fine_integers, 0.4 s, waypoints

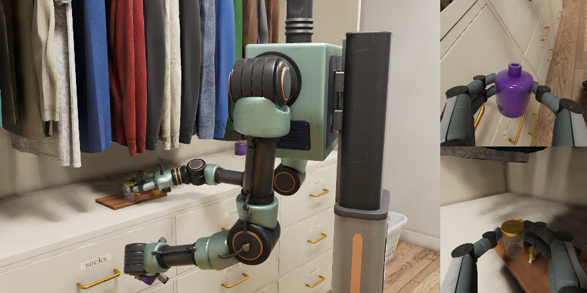R 658 -171 867, 87 46 -20, 47 -88 0, 32, tips 0 -26 145, 12 23 146, -12 23 147. L 470 12 694, 33 -79 -52, -84 0 -54, 53, tips 0 36 145, 12 -35 147, -12 -34 147. Base. Camera -173 1046 1298, 37 -91 -20, -92 -38 0
65794,-17148,86663,-21563,-5374,-17602,3167,0,-2572,14525,1152,2280,14629,-1151,2330,14656,46964,1247,69358,15297,-20448,13902,5301,0,3561,14483,1152,-3452,14667,-1151,-3447,14668,0,0,0

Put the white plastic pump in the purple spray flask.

65896,-16928,86902,-21561,-5375,-17606,1586,0,-1147,14148,1151,1327,14362,-1152,1368,14384,46955,1250,69394,15297,-20450,13901,3807,0,-356,12922,1152,-149,13670,-1151,-145,13671,2,-12,0
